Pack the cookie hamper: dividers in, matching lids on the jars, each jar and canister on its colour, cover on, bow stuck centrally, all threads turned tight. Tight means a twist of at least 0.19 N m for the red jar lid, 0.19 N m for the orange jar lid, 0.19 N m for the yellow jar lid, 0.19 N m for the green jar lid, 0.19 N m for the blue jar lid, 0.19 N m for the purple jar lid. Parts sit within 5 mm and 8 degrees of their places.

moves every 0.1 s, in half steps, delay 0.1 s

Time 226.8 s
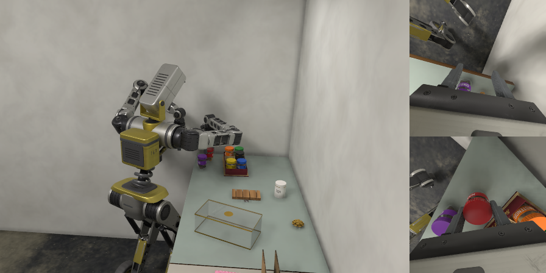C521 R510725758500600500571500570056e542674693 L464713743500600500499500600066e403626766

R590422455
R595428454
R595444454e531466443
R596464453
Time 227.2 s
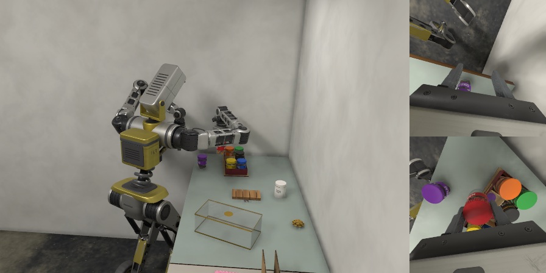C521 R530709749499600501571500570056e551667681 L464713743500600500499500600066e403626766

R595480454
R584492460
R570500468499500498500
R549502477
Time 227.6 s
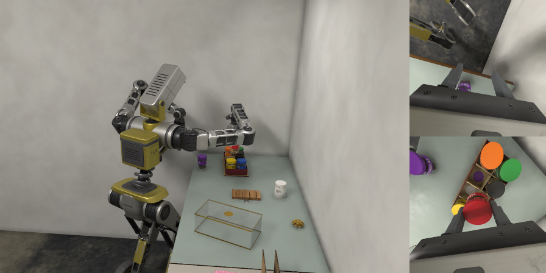C521 R550704740499600501571500570056e556664669 L464713743500600500499500600066e403626766

R530500486
R513500494
hold
R500500500
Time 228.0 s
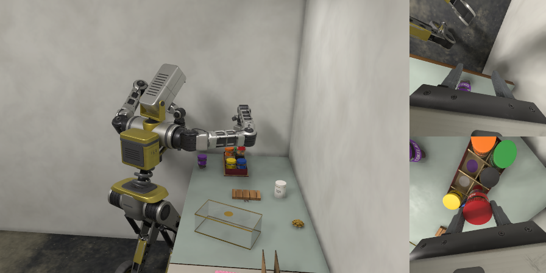C521 R557704736500600500571500570056e557664665 L464713743500600500499500600066e403626766

hold
R500502500
R500516500
R499534498
R499556498500502500500
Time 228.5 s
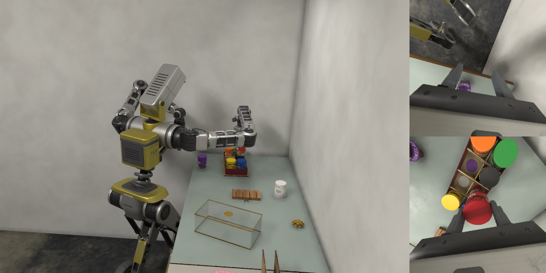C521 R557706736500600500571500570056e557665665 L464713743500600500499500600066e403626766

R500570500
R500564500
R498550501
R498540501e499510498
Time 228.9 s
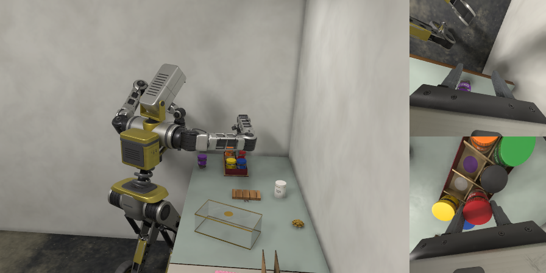C521 R557720736500600500572500570056e557670664 L464713743500600500499500600066e403626766

R500536500e500504500
R500530500e500504500
R500518500e499510498
R500508500e498508501
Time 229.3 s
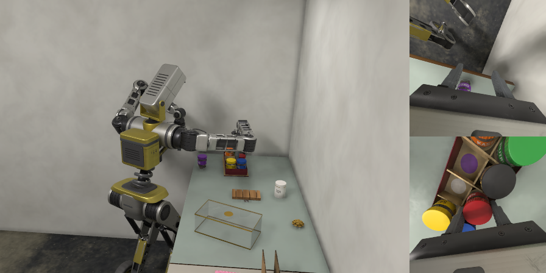C521 R557728736500600500572500570056e556672664 L464713743500600500500500600066e403627766

R500502500
hold
hold
R500502500500500500510 L493500488
R500500500 L483500470
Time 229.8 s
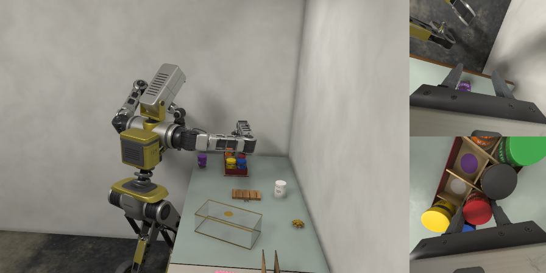C521 R557728736500600500572500570056e556673664 L464713743500600500499500600066e403626766

R500490500 L470498449
R500474500 L464498436
R497452500 L468500443e506480485
R492436499 L478502461
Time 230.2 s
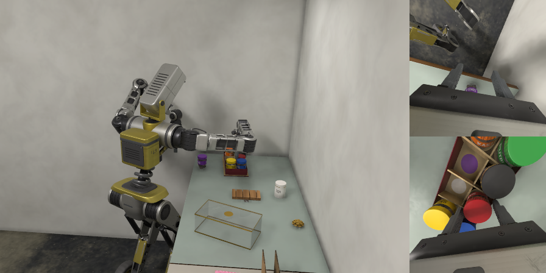C521 R557726736500600500572500570066e556672664 L458713733500600500499500600066e403623764

R472432500 L487500482
R449440501
R419462503e497486515
R398482502500500500507e495492519
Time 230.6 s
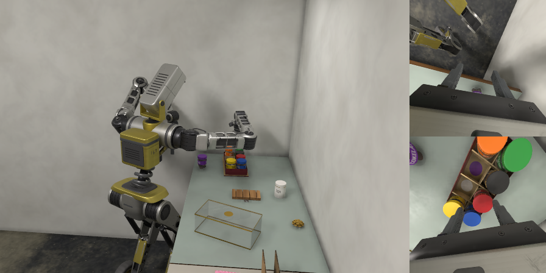C521 R551712736500600500572500570066e557668665 L455713728500600500499500600066e404621763

R386494501e492498531
R383500501e488502539
R383502501e483506548
R383504501e478506555
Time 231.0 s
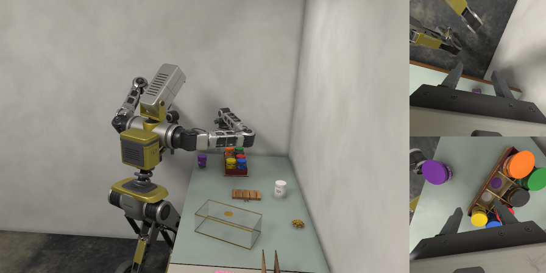C521 R527709736501600500572499570073e555667671 L455713728500600500499500600066e404622763

R392512502e477506553
R406520503
R433522501
R459518501
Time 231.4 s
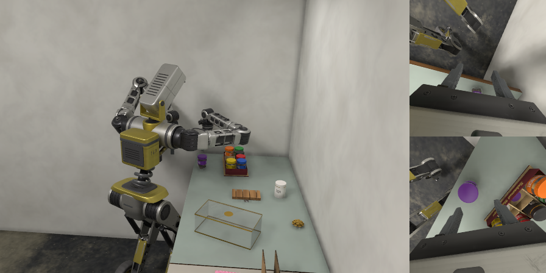C521 R504712737501600500572500570073e550668682 L455713728500600500499500600066e403622763

R482510500
hold
hold
hold
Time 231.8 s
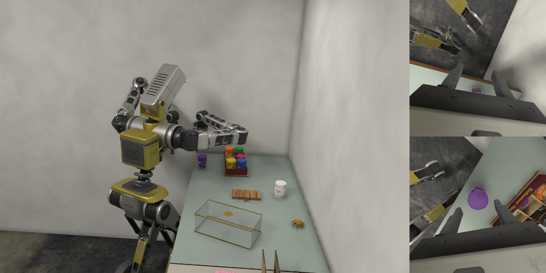C521 R498714736500600500572500570073e548670685 L455713728500600500499500600066e403622763

R501518502
R501538502
R502558499
R502566499
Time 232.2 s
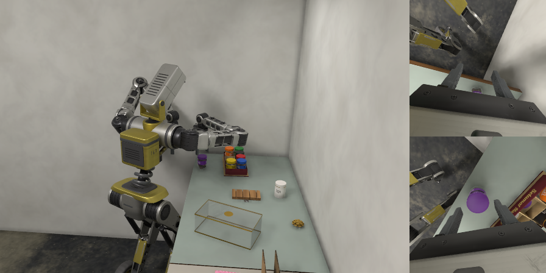C521 R498720737500600500572500570073e548672685 L455713728500600500499500600066e403622763

R500552500
R500528500
R500510500
R500502500500500500460
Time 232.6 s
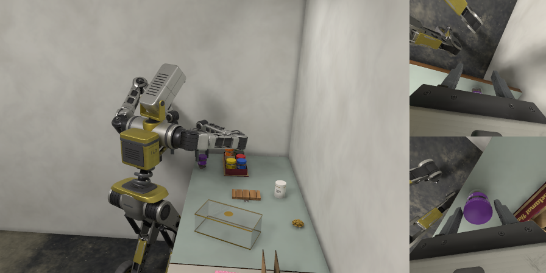C521 R498729736500600500572500570073e548677684 L455713728500600500499500600066e403622763

R500500500500500500460
R500500500500500500460
hold
R500498500500500500460
R500498500500500500490
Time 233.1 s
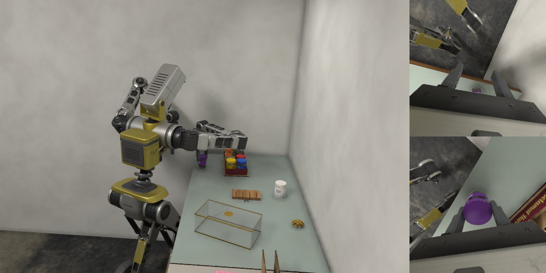C521 R498729736500600500572500570055e548677684 L455713728500600500499500600066e403622763

R501498502500500500490
R511490504500500500490
R523478509
R545460517
R566444523
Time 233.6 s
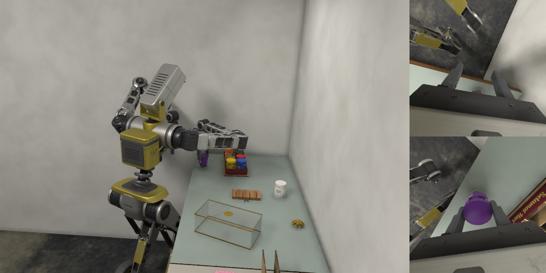C521 R501727737500600500572500570055e548676683 L455713728500600500499500600066e403622763

R584428529
R595420532
R599428534
R599446534e503464497
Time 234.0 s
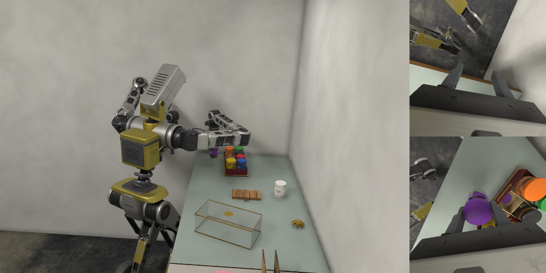C521 R518712744500600500572500570056e551669680 L455713728500600500499500600066e403622763

R589466532
R574482526
R549494519
R530498511
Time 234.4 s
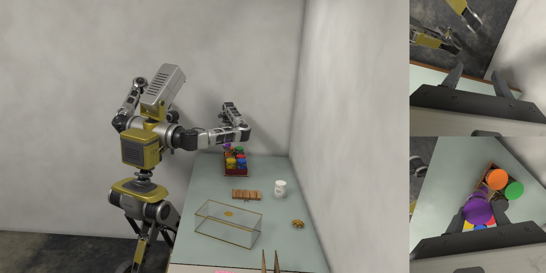C521 R538704750499600500572501570056e551663681 L455713728500600500499500600066e404621763

R515500506
hold
hold
hold
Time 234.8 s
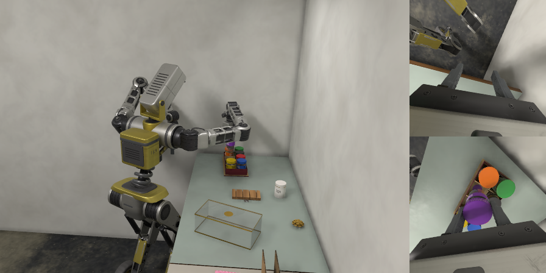C521 R542704752500600500572500570055e550663681 L455713728500600500499500600066e404621763

R499518498
R497538500
R500558500
R500568500
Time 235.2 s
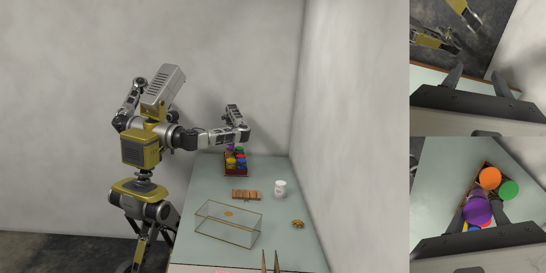C521 R541709752500600500572500570055e551665681 L455713728500600500499500600066e404621763

R499564498
R500550500
R500540500
R500536500
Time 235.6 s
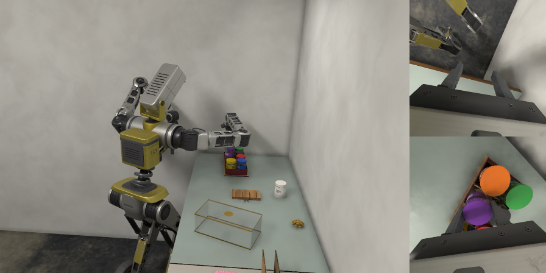C521 R542722752500600500572500570055e551671680 L455713728500600500499500600066e404621763

R500530500
R500520500
hold
hold
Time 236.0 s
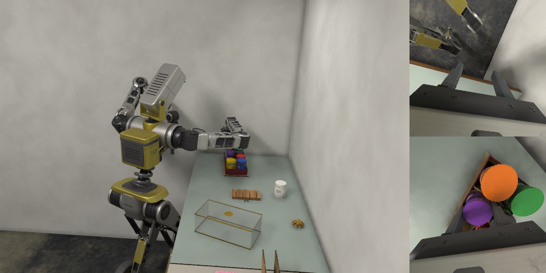C521 R541728752500600500572500570056e550674680 L455713728500600500499500600066e404621763

R500500500500500500510
hold
hold
hold
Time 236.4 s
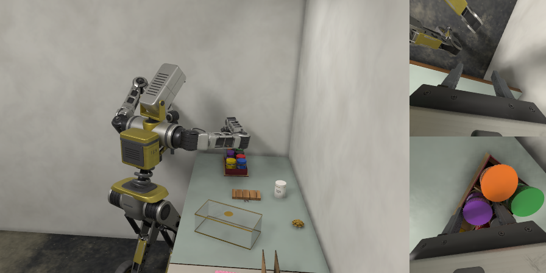C521 R541728752500600500572500570066e550674680 L455713728500600500499500600066e404621763

R500498500
R500488500e501490502
R500472500e503480503
R503446495
R508426485
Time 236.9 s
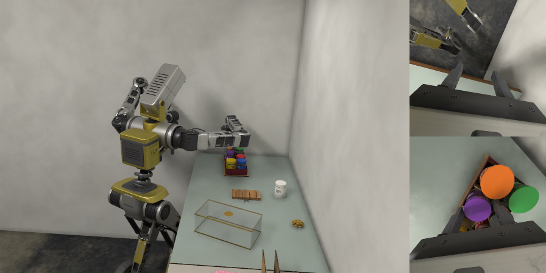C521 R542724752500600500572500570066e551672680 L455713728500600500499500600066e404622763

R523430462
R540450435
R556472411
R566490395
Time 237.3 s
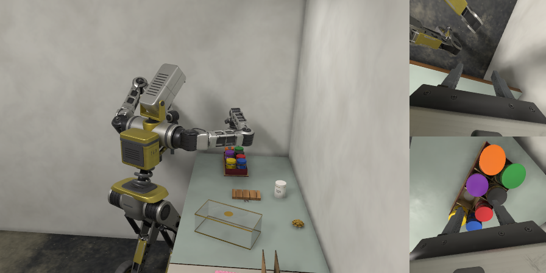C521 R548710741500600501572500570066e554667672 L455713728500600500499500600066e403622763

R569500390
R569502390498500501507e510494390
R568500391e502486397
R568500391
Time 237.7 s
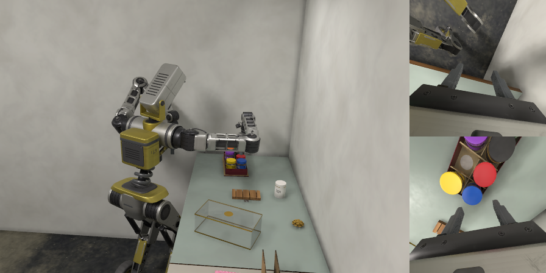C521 R564710717500600500572500570072e559666649 L455713728500600500499500600066e403621763

R568500388
R569500390
R569500390
R569500390
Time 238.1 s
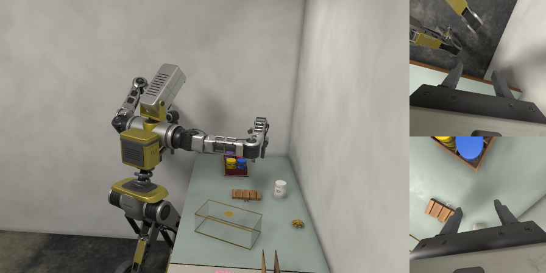C521 R579710693499600501572500570073e556664627 L455713728500600500499500600066e403622763

R568500391
R568502391
R564510396
R558520407
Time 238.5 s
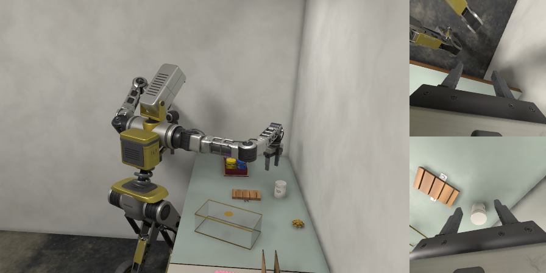C521 R594710669499600501572500570073e550662613 L455713728500600500499500600066e403622763

R543524433
R526520460
R511512483
R503504495
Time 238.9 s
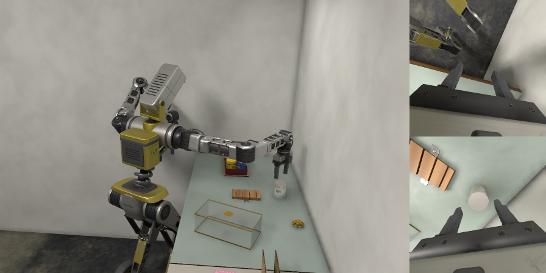C521 R602715656499600501572500570073e548661608 L455713728500600500499500600066e403622763

R500500500
hold
R498502501
R501516502499498498500
R501534502
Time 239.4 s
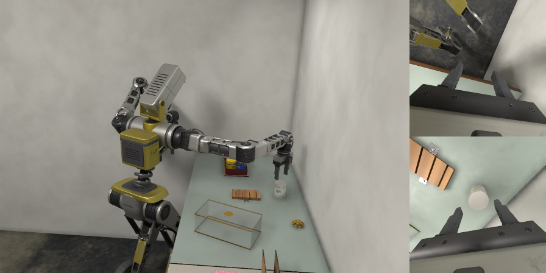C521 R602715656500600500572500570073e548661608 L455713728500600500499500600066e403622763

R501554502
R501564502
R501548502
R500526500
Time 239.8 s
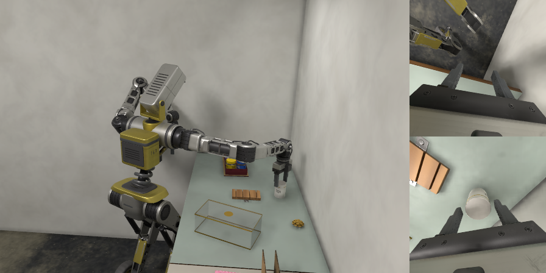C521 R602727656500600500571500570073e548662609 L455713728500600500499500600066e403622763

hold
R500502500500500500460
R500500500500500500460
R500500500500500500460
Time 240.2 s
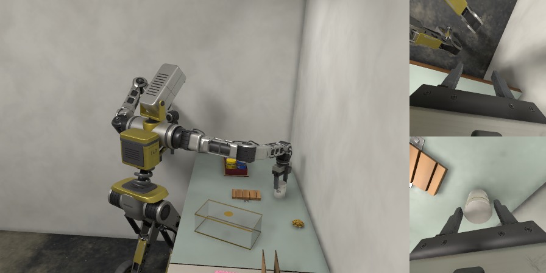C521 R602729656500600500571500570057e548662609 L455713728500600500499500600066e403622763

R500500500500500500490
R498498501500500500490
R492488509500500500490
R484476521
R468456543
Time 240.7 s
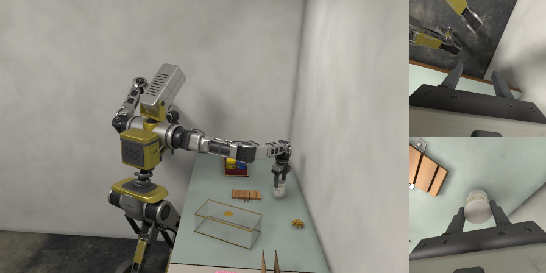C521 R601728658500600500571500570055e548662609 L455713728500600500499500600066e403622763

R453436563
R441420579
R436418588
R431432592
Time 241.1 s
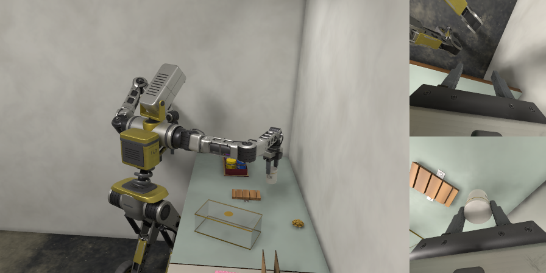C521 R590713672501600500571500570055e549662611 L455713728500600500499500600066e403622763

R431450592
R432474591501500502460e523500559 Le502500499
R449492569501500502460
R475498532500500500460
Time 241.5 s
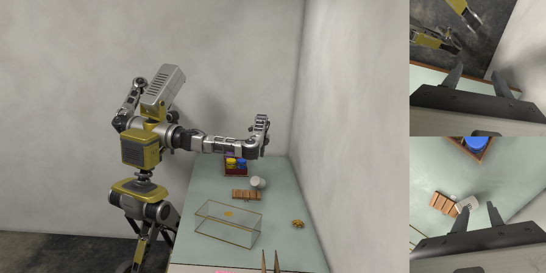C521 R575704692500600500571500570025e554663622 L455713728500600500499500600066e404621763

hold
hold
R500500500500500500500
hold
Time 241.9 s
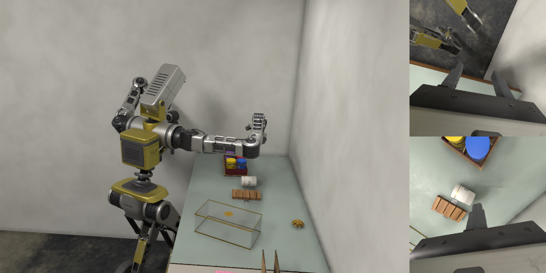C521 R574704693500600499571500570000e555663625 L455713728500600500499500600066e404621763

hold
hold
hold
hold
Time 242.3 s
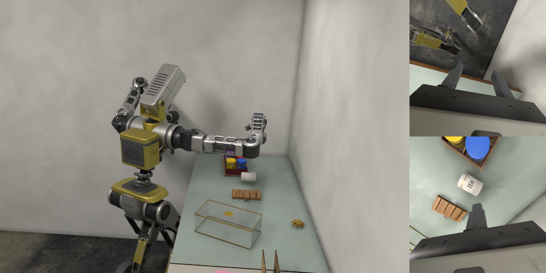C521 R574704694501600499571500570000e555663625 L455713728500600500499500600066e403621763

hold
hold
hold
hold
